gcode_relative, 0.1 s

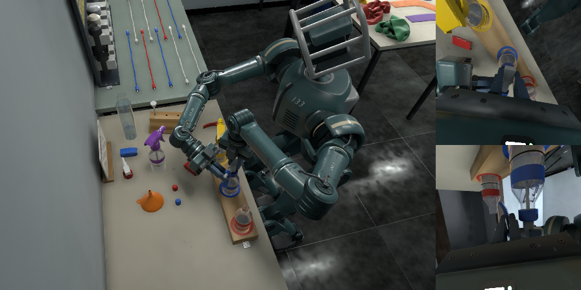R 395 179 157, -60 73 -33, -74 -66 -14, 6. L 357 150 186, 0 0 -100, -67 74 0, 20. Base. Camera 625 754 1087, -20 -60 -78, -96 27 4

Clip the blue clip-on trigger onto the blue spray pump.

T1 G91 G1 X0.0 Y0.0 Z0.0 A0.0 B0.0 C0.0 S0.2
T2 G91 G1 X0.0 Y0.0 Z0.0 A0.0 B0.0 C0.0 S0.3
